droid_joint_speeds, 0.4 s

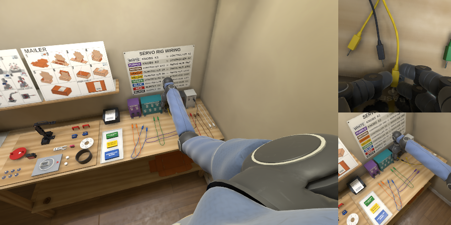R joints 35 12 18 60 -2 -97 -93, 901 -555 57, -1 1 -100, 27 96 1, 7, tips 0 -15 175, 15 16 177, -15 14 177. Torso joints 925. Base. Head -34 45. Camera 126 -52 943, 59 -39 -71, -55 -83 0

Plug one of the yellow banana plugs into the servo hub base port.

[0.01, 0.00, 0.00, -0.02, 0.00, 0.01, 0.00, 1.00, 0.000, 0.000, 0.000, 0.000, 0.000, 0.000, 0.000, 0.000, 0.000, 0.000, 0.000, 0.000, 0.000, 0.00, 0.00]
